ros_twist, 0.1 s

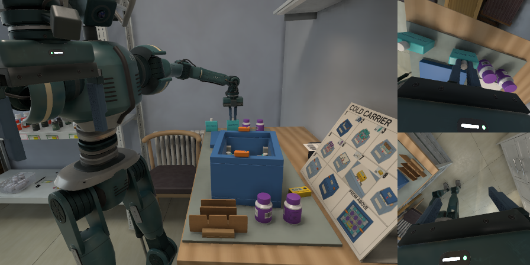R 354 -325 350, 0 0 -100, 0 -100 0, 110. L 167 759 88, 0 0 -100, 88 48 0, 15. Base. Camera 676 -506 445, -48 82 -31, 87 49 -5

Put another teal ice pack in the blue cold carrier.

right_twist: {linear: {x: 0.000, y: 0.000, z: 0.000}, angular: {x: 0.00, y: 0.00, z: 0.00}}
right_gripper: {position: 0.110}
left_twist: {linear: {x: 0.074, y: -0.127, z: 0.145}, angular: {x: 0.00, y: 0.00, z: 0.00}}
left_gripper: {position: 0.000}
cmd_vel: {linear: {x: 0.000, y: 0.000}, angular: {z: 0.00}}
